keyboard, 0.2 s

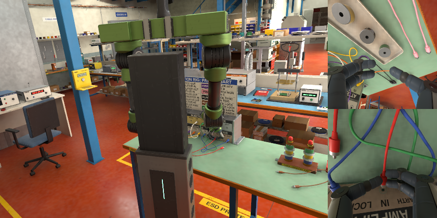R 320 809 1533, 4 96 26, -86 -10 50, 4, tips 0 -8 126, 12 13 130, -12 13 131. L -90 727 1561, -3 96 28, -99 0 -11, 27, tips 0 22 129, 12 -21 131, -12 -22 131. Base. Camera 838, -3 33 94, 100 9 0

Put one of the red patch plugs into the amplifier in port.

R> d3 r1 w4 x4
